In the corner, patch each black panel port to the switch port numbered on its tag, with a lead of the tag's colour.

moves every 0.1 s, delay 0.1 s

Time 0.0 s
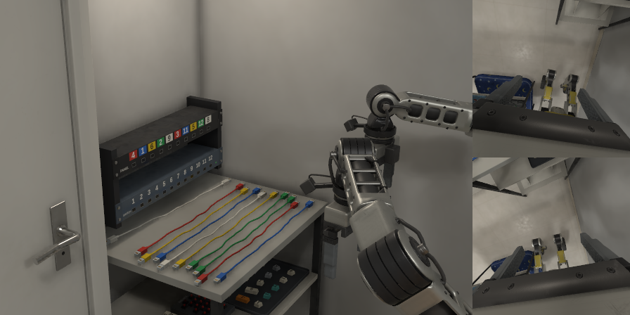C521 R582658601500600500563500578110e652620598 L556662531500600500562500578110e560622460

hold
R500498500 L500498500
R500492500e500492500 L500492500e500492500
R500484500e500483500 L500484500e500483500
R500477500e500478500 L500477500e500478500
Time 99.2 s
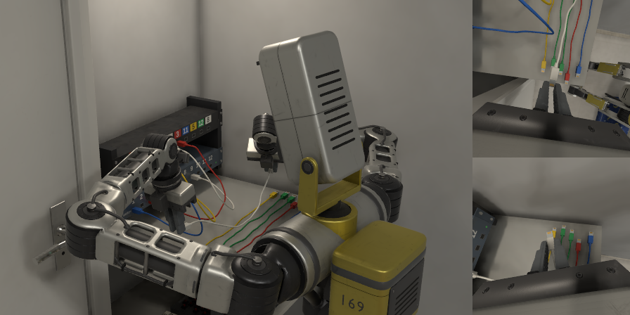C521 R528680690512576564598500482013e594648652 L471678593514597520581501442010e441635515

R478484482500472500500e510495497 L510480506500508499500
R478484482500471500500e511497497 L511481506500509500500
R479484482500471500500e509498497 L510481505500509500500
R478483481500472500500e507497498 L510481505500508500500
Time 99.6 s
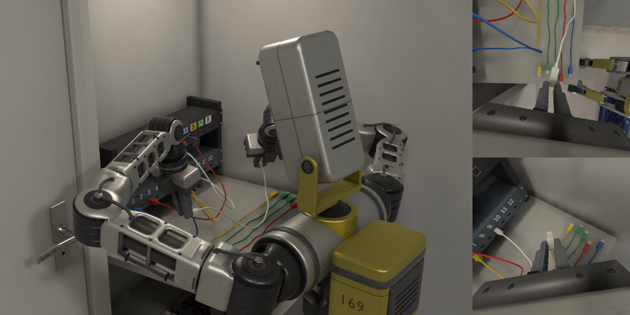C521 R519671681482576562596500528013e599646651 L477668595517597518572500431010e444632520

R478484481500472500500e506496498 L510482505500508500500
R478483482500472500500 L510481506501509500500
R477487484500472500500 L510481505500508500500
R470498490500474500500 L509482505500507500500
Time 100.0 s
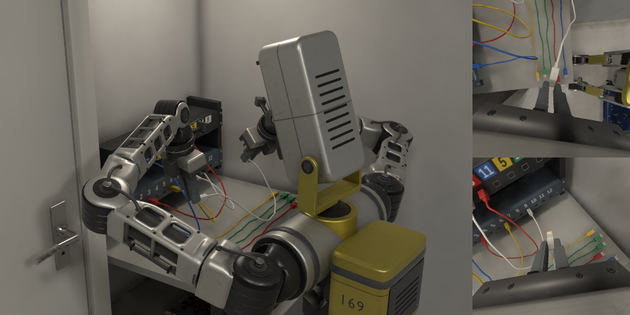C521 R510664673458576549576500565013e601644650 L481660598519597515563500422010e447628524

R464511499500479500500 L507486504500506500500
R464522508500487500500 L504492503500504500500
R468529514500494500500 L502497501500502500500
R471532517 L501499500
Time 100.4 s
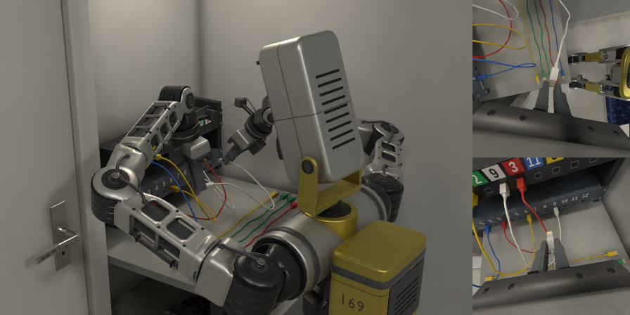C521 R496667671445577534553500585013e595645652 L484654599520597514556500417010e450625528

R472532518
R473531518
R474529517
R477521515
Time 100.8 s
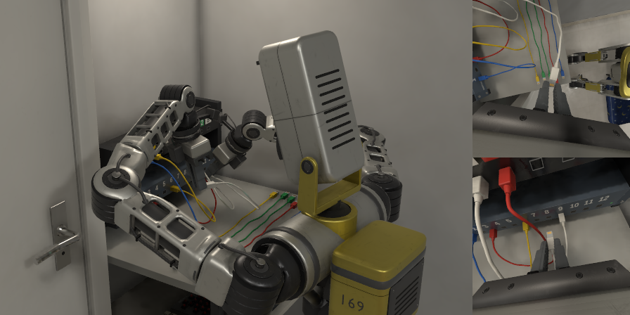C521 R483681678445577533551500586013e585650653 L484654599520597514555500417010e450625528

R482512512e481500501
R490504507
hold
R500500500
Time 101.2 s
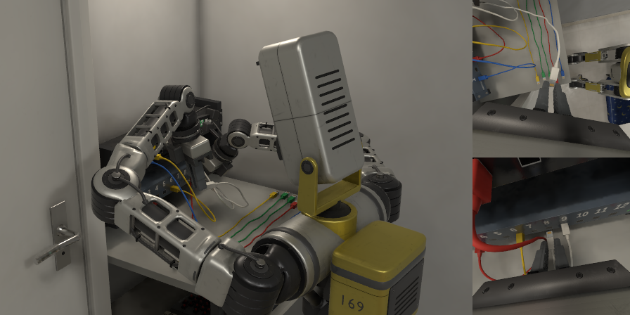C521 R475687683445577533552500586013e577651653 L484654599520597514555500417010e450625528

hold
hold
hold
R498500502500501501500
R495500504
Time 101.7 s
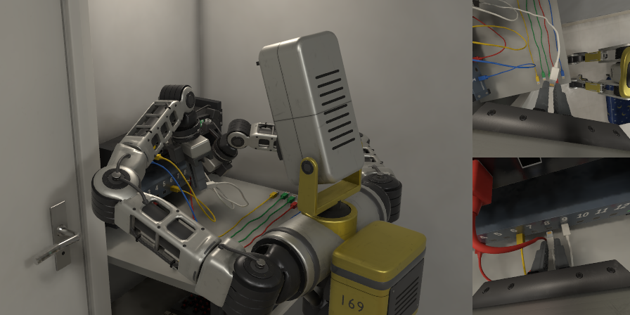C521 R475687683445576534552500586013e577651653 L484654599520597514555500417010e450625528

R492500506500500501500
R491500505
R493500504
R494500504
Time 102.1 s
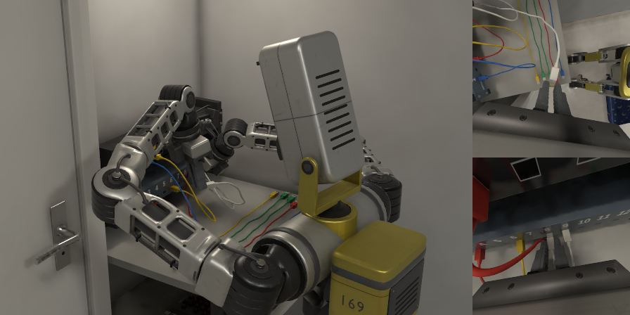C521 R473687685444576534552501585013e574651653 L484654599520597514555500417010e450625528

R494500504
R494500504
R494500504
R494500504
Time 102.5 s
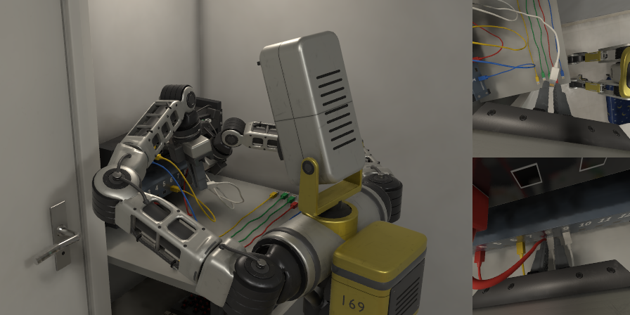C521 R472687686445576533552501585013e572651653 L484654599520597514555500417010e450625528

R494500504
R493500504
R493500504
R493500505
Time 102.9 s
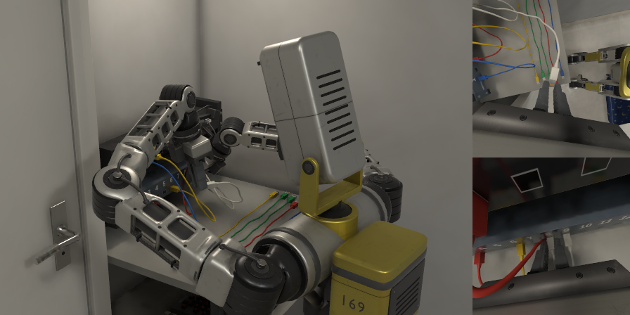C521 R471687686445577533552501585013e571651653 L484653599520597514555500417010e450625528

R492500505
hold
hold
R496500502
R500501500502500502510
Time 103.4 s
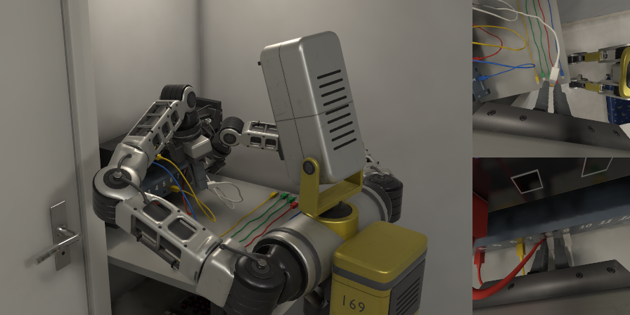C521 R471687686445577533552501585013e571651653 L484653599520597514555500417010e450625528

R501501499501500502507
hold
R501500500
R502498499
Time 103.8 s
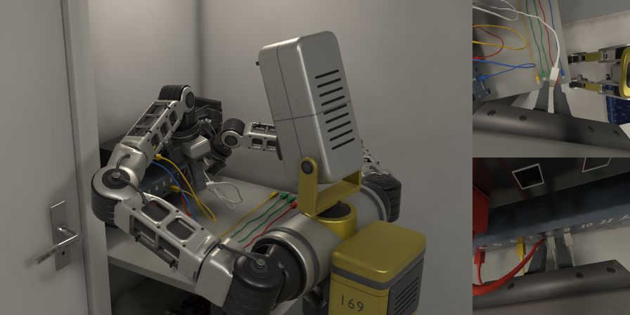C521 R471687686444576533552501585020e572652653 L484654599520597514556500417010e450625528

R507489496
R514477491500500499500
R523465485
R530457481 L501500502
